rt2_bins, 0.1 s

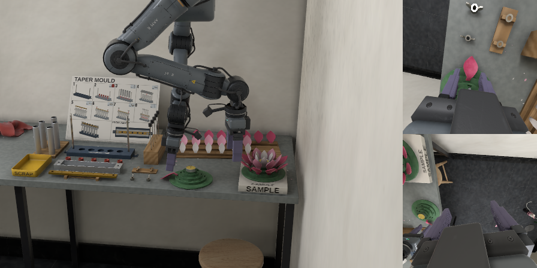R 140 -250 242, 0 0 -100, 0 -100 0, 94. L -45 67 60, -14 -2 -99, 19 98 -4, 46. Base. Camera -158 -1797 898, 11 93 -36, 99 -12 1

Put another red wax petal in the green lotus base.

0 128 128 128 128 128 128 0 130 130 139 129 128 137 130 128 128 128
